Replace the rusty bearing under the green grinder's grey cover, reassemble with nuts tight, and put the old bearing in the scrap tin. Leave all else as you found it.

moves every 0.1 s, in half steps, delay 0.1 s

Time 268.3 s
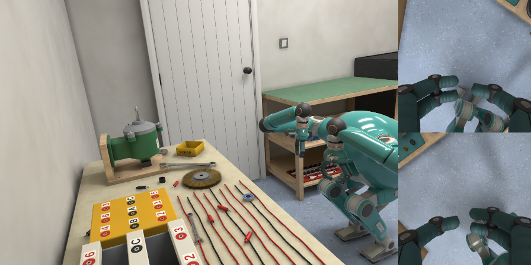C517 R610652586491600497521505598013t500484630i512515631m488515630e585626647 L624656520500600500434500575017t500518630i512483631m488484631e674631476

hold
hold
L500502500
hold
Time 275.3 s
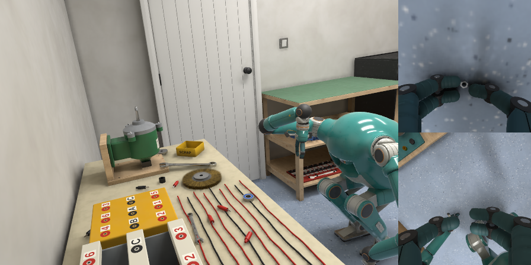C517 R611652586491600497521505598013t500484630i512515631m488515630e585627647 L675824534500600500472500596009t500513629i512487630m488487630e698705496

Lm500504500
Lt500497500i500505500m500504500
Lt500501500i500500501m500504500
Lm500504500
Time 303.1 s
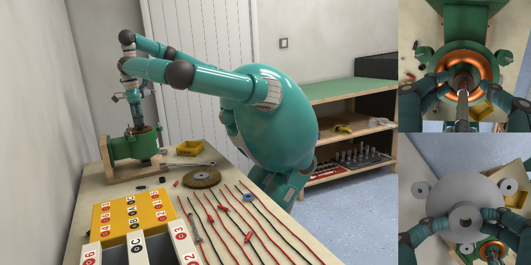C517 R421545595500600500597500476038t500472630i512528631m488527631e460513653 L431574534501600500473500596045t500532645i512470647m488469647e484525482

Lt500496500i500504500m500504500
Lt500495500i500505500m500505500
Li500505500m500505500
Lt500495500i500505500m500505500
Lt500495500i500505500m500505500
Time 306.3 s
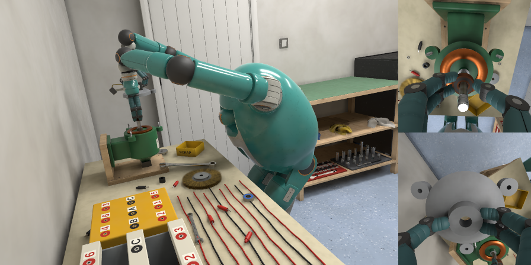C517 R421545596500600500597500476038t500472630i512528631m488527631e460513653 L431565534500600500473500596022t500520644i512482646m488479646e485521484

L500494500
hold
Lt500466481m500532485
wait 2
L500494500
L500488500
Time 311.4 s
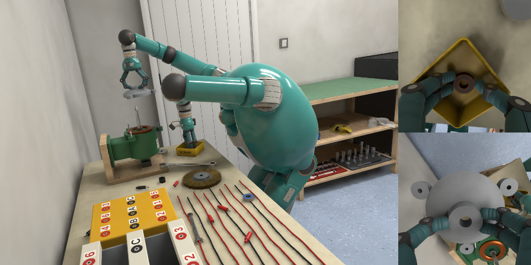C517 R421545596500600500597500476038t500472630i512528631m488527631e460513653 L477617567500600500465500594031t500524644i512478646m488475647e477536495

Lt500502501
Lt500502501
hold
Lt500501500
L500498498
L500494498
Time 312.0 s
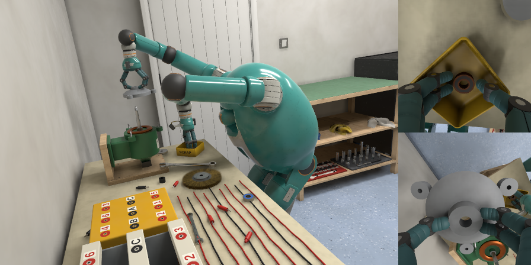C517 R421545596500600500597500476038t500472630i512528631m488527631e460513653 L477617567500600500465500594036t500527646i512474646m488474647e477536495

L500488500
L502482500
L502478500
L500470500
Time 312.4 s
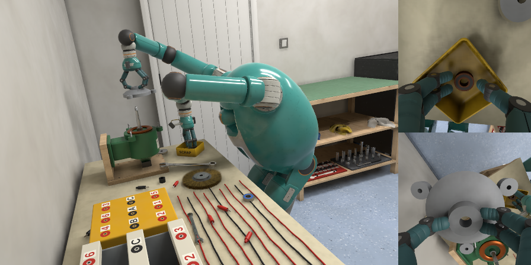C517 R421545596500600500597500476038t500472630i512528631m488527631e460513653 L477615567500600500465500594036t500527645i512474646m488474647e477534495

L500462500
L500460500
L501460494t500504500i500496500m500495500
L503460464t500505500i500495500
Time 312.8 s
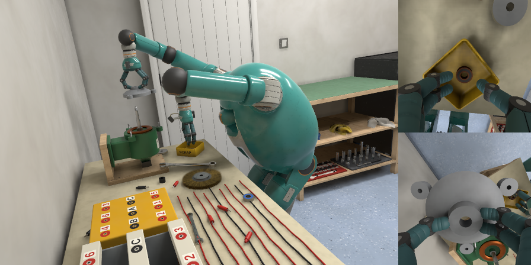C517 R421545596500600500597500476038t500472630i512528631m488527631e460513653 L477606567500600500465500594036t500528645i512474646m488474647e479529493

L505464426t500504500
L507480397e540488398
L508500381e552494388
L511508376
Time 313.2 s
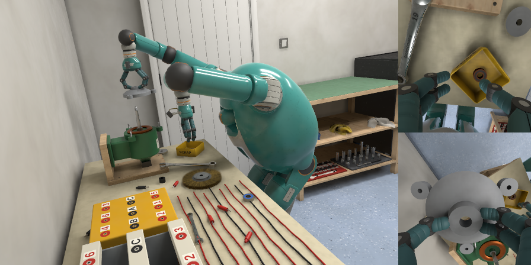C517 R421545596500600500597500476038t500472630i512528631m488527631e460513653 L478600553500600501465499594045t500532645i512469646m488469647e484527479

L517508379
L523508380
L529510379e598508402
L531510380e610506411
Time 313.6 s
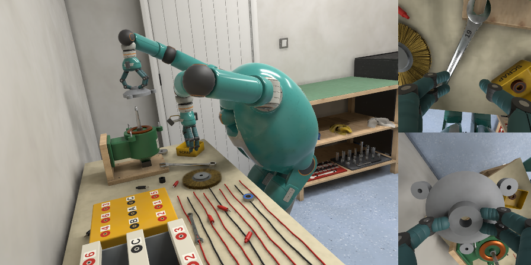C517 R421545596500600500597500476038t500472630i512528631m488527631e460513653 L482602523500600501465499594046t500532645i512469646m488469647e506529449

L535508383e621508421
L542508384e633510432
L548508385e642510446
L552508386e647510463
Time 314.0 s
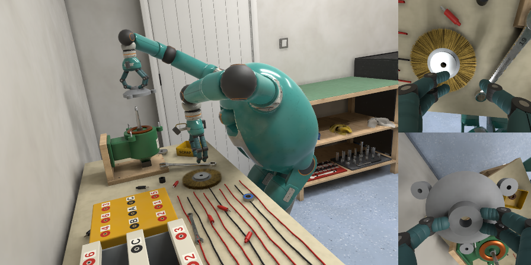C517 R421545596500600500597500476038t500472630i512528631m488527631e460513653 L489604500500600501465499594046t500532645i512469646m488469647e527530437

L554508389
L559508392498500500500
L565508395
L570508398
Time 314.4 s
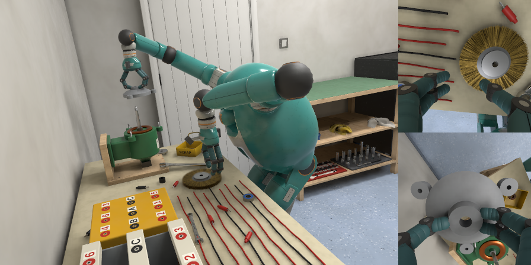C517 R421545596500600500597500476038t500472630i512528631m488527631e460513653 L503606473500600501465499594046t500532645i512469646m488469647e568532432

L574508401e629506537
L570516408e606506540
L559522420e580504537
L536516452
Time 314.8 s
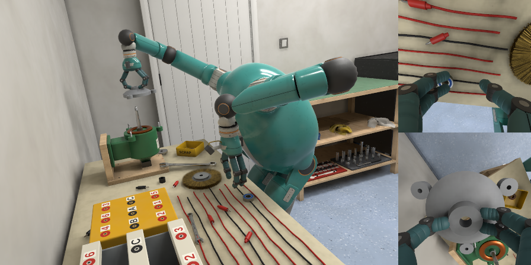C517 R421545596500600500597500476038t500472630i512528631m488527631e460513653 L517608455500600501465499594046t500532645i512469646m488469647e588533439

L511506484
hold
hold
L509514506498500500500
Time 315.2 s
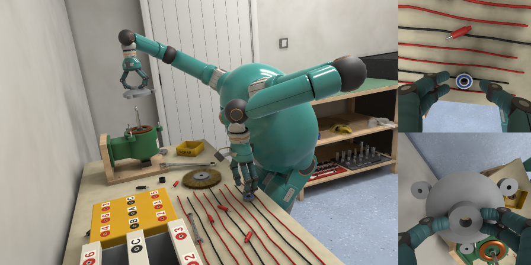C517 R421545596500600500597500476038t500472630i512528631m488527631e460513653 L522611448500600501465499594046t500532645i512469646m488469647e594533442

L518530510
L516538510
L509538506498500500500
L504526503
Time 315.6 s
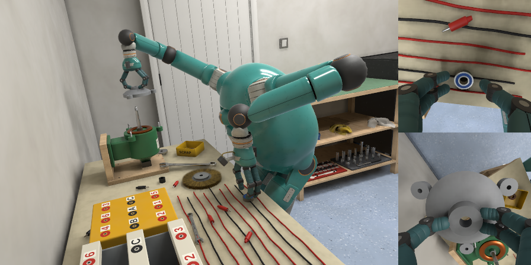C517 R421545596500600500597501476038t500472630i512528631m488527631e460513653 L525617450500600500465500594046t500532645i512469646m488469647e594532442

L502508500
hold
Lt500496500i500504500m500504500
L500500500t500495500i500505500m500505500
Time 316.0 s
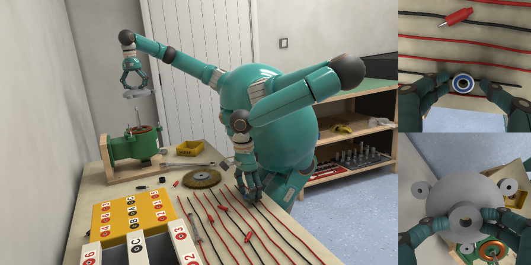C517 R421545596500600500597501476038t500472630i512528631m488527631e460513653 L525619450501600499465501594046t500532645i512469646m488469647e593532442

Lt500495500m500505500
Lt500495500i500505500m500505500
Lt500495500i500505500m500505500
Lt500495500m500505500
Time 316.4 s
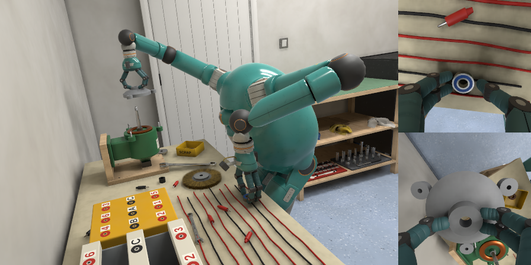C517 R421545596500600500597500476038t500472630i512528631m488527631e460513653 L525619450501600499465501594034t500526645i512475646m488475647e593532442

Lt500495500i500505500m500505500
Lt500495500i500505500m500502500
Lt500501500m500500499
Lt500496499i500502500m500504499
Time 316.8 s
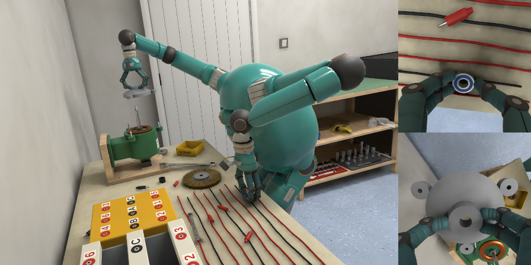C517 R421545596500600500597500476038t500472630i512528631m488527631e460513653 L525619450501600499465501594027t500523646i512479647m488477647e593532442

Lt500490496i500506497m500509497
Lt500484494i500509497m500512497
Lt500487496i500507498m500509498
Rt500517492 L500492500t500488496i500507498m500510497
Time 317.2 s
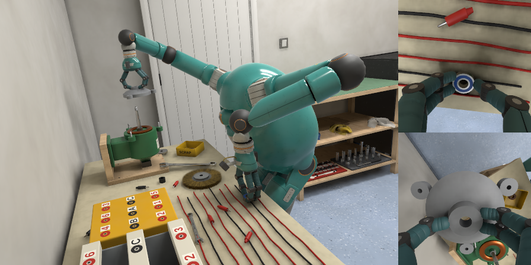C517 R421545596500600500597500476038t500472630i512528631m488527631e460513653 L525619450501600499465501594025t500521645i512479646m488478647e593532442

L500484500i500508497
L500478500i500509497m500511497e511506504
L502476500t500488496e515508505
L502484500m500512497
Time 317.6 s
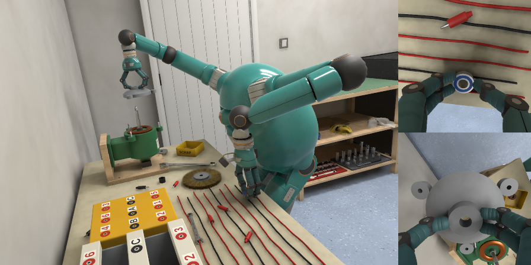C517 R421545596500600500597500476038t500472630i512528631m488527631e460513653 L525615450501600499465501594025t500521645i512479646m488478647e595532442

L500494500
Lt500487495i500509497
Li500510497m500512496
Lt500486495
Lm500513496
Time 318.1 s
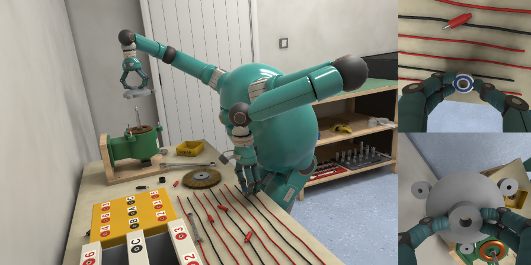C517 R421545596500600500597500476038t500472630i512528631m488527631e460513653 L525614450501600499465501594025t500521645i512480646m488478647e596533443

L500500498
hold
Lt500485495i500511497
Lm500514496
Lt500485494
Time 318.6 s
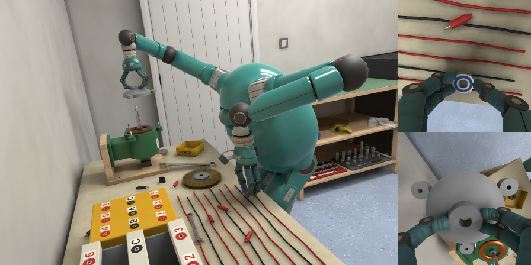C517 R421545596500600500597500476038t500472630i512528631m488527631e460513653 L525614450501600499465501594025t500521645i512480646m488478647e596533443

hold
L490482510
L471450531
L451434551
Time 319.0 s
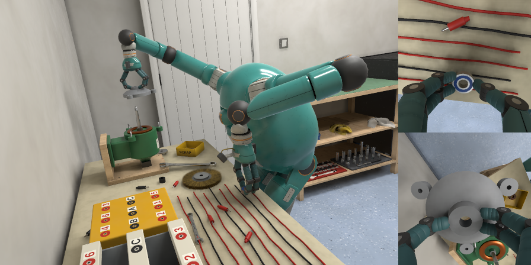C517 R421545596500600500597501476038t500472630i512528631m488527631e460513653 L523611452501600499465501594024t500521645i512480646m488478647e595533442

L436438564500500500500
L428446573
L427450575
L427450575
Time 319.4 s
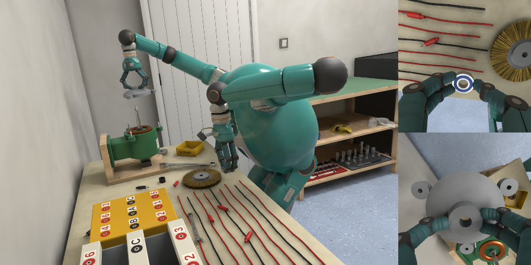C517 R421545596500600500597501476038t500472630i512528631m488527631e460513653 L507596468501600499465501594024t500521645i512480646m488478647e572532433

L427448575
L425448574502500502500
L425450574e381474514
L428448573
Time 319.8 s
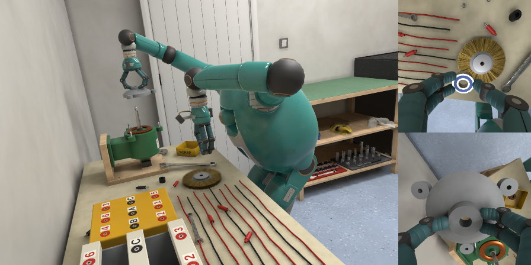C517 R421545595500600500597501476038t500472630i512528631m488527631e460513653 L491585484500600499465501594024t500521645i512480646m488478647e545528433

L427446575
L427450575
L425450574502500500500
L427448575e410472559
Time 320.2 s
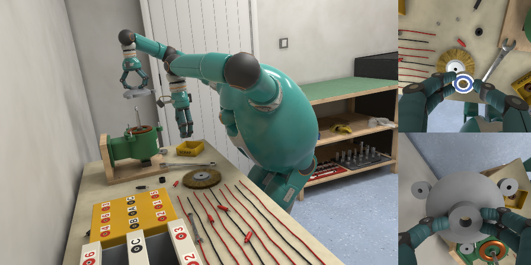C517 R421545596500600500597501476038t500472630i512528631m488527631e460513653 L474574501500600500465501594024t500521645i512480646m488478647e521522442

L427448575e419468567
L428448573e424472572
L427448575e429476577
L425448574e433476586
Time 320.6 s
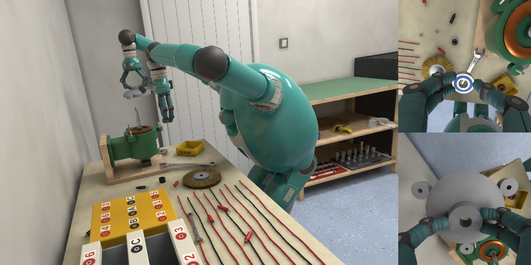C517 R421545596499600500597501476038t500472630i512528631m488527631e460513653 L460564515501600500465501594024t500521645i512480646m488478647e507517454

L425448574e442476590
L427448575
L427450575
L443460558
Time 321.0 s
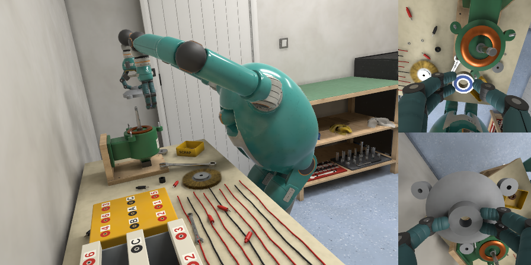C517 R421545596500600500597501476038t500472630i512528631m488527631e460513653 L444552531501600499465501594024t500521645i512480646m488478647e494512474

L474482527
L495496503
hold
hold
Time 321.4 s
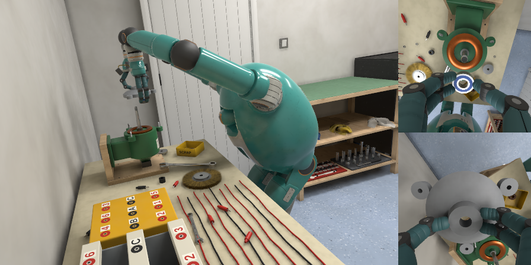C517 R421545595500600500597501476038t500472630i512528631m488527631e460513653 L439549537500600499465500594024t500521645i512480646m488478647e489511485

hold
L481498494500500498500t500481493i500515495m500517494
L464500488499500496500t500470485i500524490m500527489
L460506488497500493500t500464479i500528486m500531485
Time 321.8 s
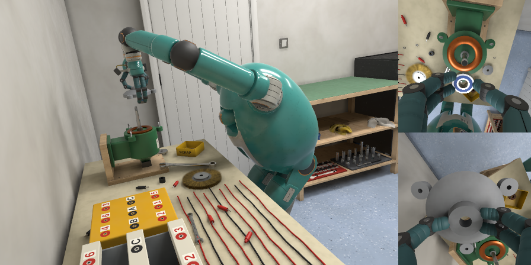C517 R421545596500600500597501476038t500472630i512528631m488527631e460513653 L435549535501600499465501594024t500520645i512480646m488478647e488512488

L467510491497500495500t500464479i500529486m500532485
L483506494498500498500m500532485
L494502499i500528487
L500504500
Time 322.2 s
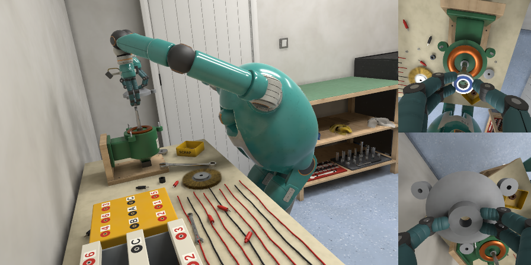C517 R421545596500600500597501476038t500472630i512528631m488527631e460513653 L430550534504600498465503594023t500520645i512481646m488479646e486513492

L500510500
L500514498
L500514500
hold
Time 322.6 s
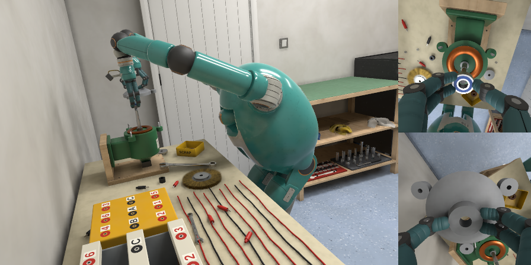C517 R421545596500600500597500476038t500472630i512528631m488527631e460513653 L430553534504600498465503594023t500520645i512481646m488479646e485514491

hold
hold
hold
L500514498
L500526500
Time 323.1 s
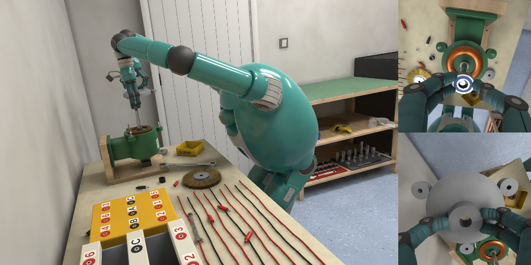C517 R421545596500600500597500476038t500472630i512528631m488527631e460513653 L430553534504600498465503594023t500520645i512481646m488479646e485515491

L500532500
L500532500
L502534498
L502530500
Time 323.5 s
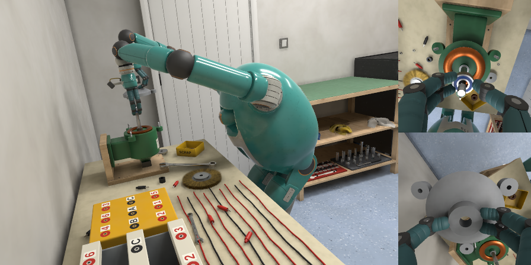C517 R421545596500600500597500476038t500472630i512528631m488527631e460513653 L430561534504600498465503594023t500520645i512481646m488479646e484518488

L500522500
L500514500
L500508500
L500508500
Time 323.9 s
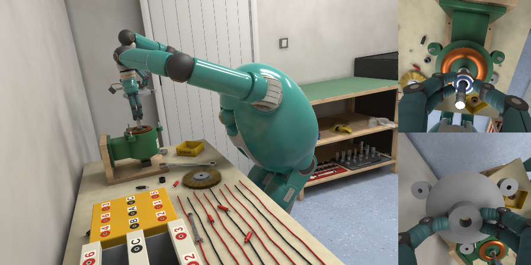C517 R421545596500600500597500476038t500472630i512528631m488527631e460513653 L430565534504600498465503594023t500520645i512481646m488479646e484520487

hold
hold
hold
L502506500500536500500
L502506500500574500500e498506498
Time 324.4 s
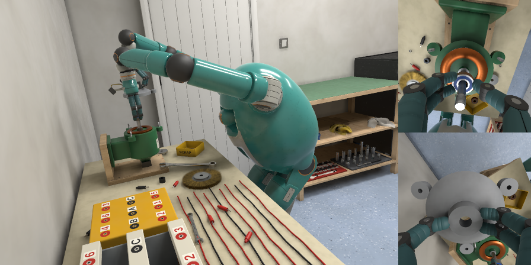C517 R421545596500600500597501476038t500472630i512528631m488527631e460513653 L430565534503600498474503597022t500520645i512481646m488479646e484520487

L502506498500588500500
L502506498500590500500
L502506498500590500500
L504502501500588500500
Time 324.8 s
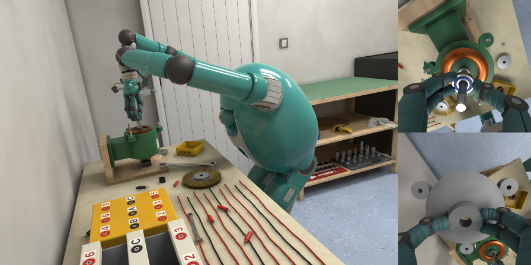C517 R421545596500600500597500476038t500472630i512528631m488527631e460513653 L431566534501600496539503592023t500520645i512481646m488479646e483522486

L504502503500588500500e501502494
L502502502500590500500
L500500500500588500500
L498500500500588500500
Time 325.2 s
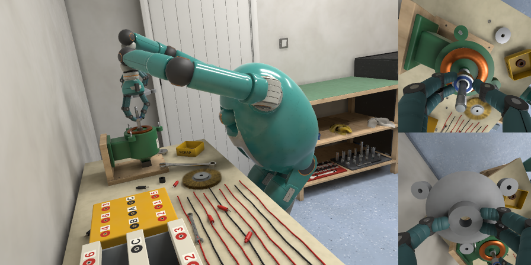C517 R421545595499600500597501476038t500472630i512528631m488527631e460513653 L431566534499600496587503549023t500520645i512481646m488479646e483523484

L498500498500588500500
L498500498500590500500
L498500498500590500500
L498500498502582500500
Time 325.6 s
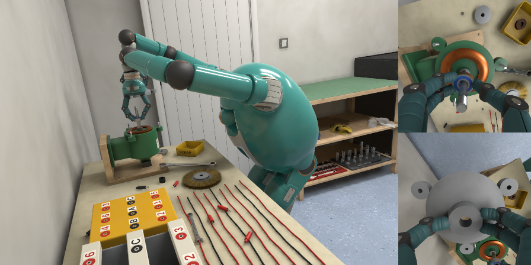C517 R421545596499600500597501476038t500472630i512528631m488527631e460513653 L431566534497600497599503485023t500520645i512481646m488479646e483526482

L498500498502552500500
hold
hold
hold
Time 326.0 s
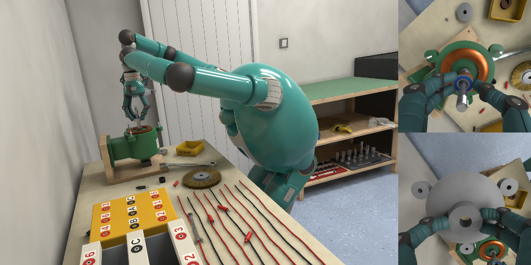C517 R421545596499600500597501476038t500472630i512528631m488527631e460513653 L432566534496600499593503463023t500520645i512481646m488479646e483527481

L498504500500500502500
L500510500501500504500
L500516500
L498520500502500502500t500465481m500533484
L498526500502500502500
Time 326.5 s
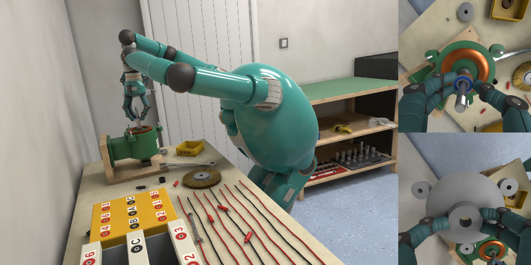C517 R421545596499600500597501476038t500472630i512528631m488527631e460513653 L432566534494600500593506463022t500519644i512481646m488479646e484527479

L498530500
L498532500500498500500t500464479m500531486
L498534500
L498534500
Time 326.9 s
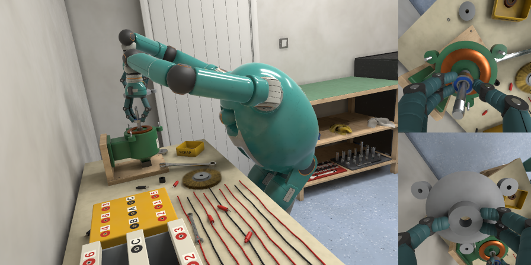C517 R421545596499600500597501476038t500472630i512528631m488527631e460513653 L432569534491600500592508462022t500519644i512481645m488479646e484529478

L498534500498494498500
L496532499498472498500e498506502
L496534501500446498500e497504504
L498532502500434498500e496500507
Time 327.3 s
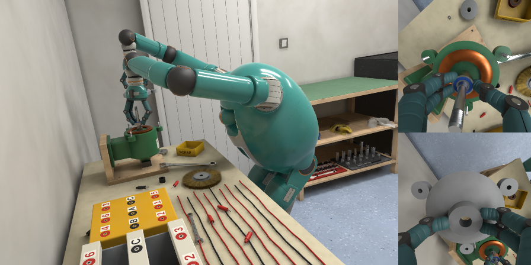C517 R421545596499600500597501476038t500472630i512528631m488527631e460513653 L432572534492600499597508475022t500519644i512481645m488478646e484529478

L498534502500430498500
L496532501500430498500
L496532501500430498500
L496526501500430498500
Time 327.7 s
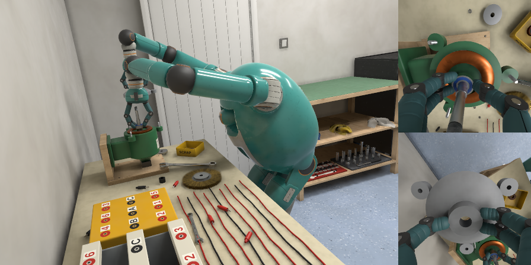C517 R421545596499600500597501476038t500472630i512528631m488527631e460513653 L431575534493600496597508524022t500519644i512482645m488478646e483528480

L496522497498430498500i500525489m500533485
L498520498498430498500
L498520498500434498500
L499520496500458498500
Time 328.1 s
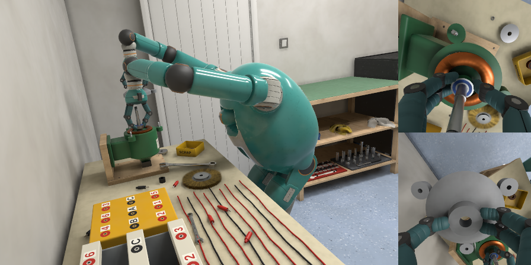C517 R421545596499600500597501476038t500472630i512528631m488527631e460513653 L431575535495600493574508567021t500518644i512483644m488477646e482527483

hold
hold
L501512496
L501506496t500473487i500520493m500526491
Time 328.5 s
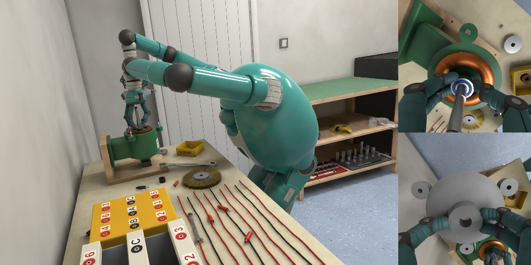C517 R421545596499600500597501476038t500472630i512528631m488527631e460513653 L431575535496600493566508575021t500518644i512483644m488477646e482527483

L501504496500496498500t500490497i500507498m500509498
Lt500501500i500499500m500499500
Lt500502500i500498500m500498500
Lt500503500i500497500m500497500
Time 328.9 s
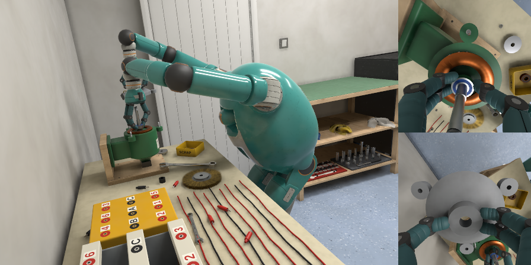C517 R421545596500600500597501476038t500472630i512528631m488527631e460513653 L431575535497600493565508575023t500520644i512482645m488476647e482527483

Lt500503500i500497500m500496500
Lt500508501i500491501m500494500
Lt500510501i500491501m500497500
Lt500512501m500498500
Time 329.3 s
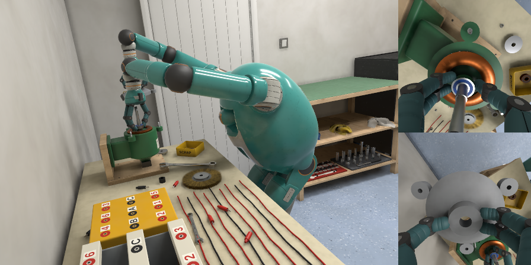C517 R421545596499600500597501476038t500472630i512528631m488527631e460513653 L431576534497600493565507576032t500523644i512476646m488472647e482527483

Lt500512501m500498500
Lt500513502i500495501
Lt500513502i500495501m500497500
L503502505500500498500t500514502i500495501
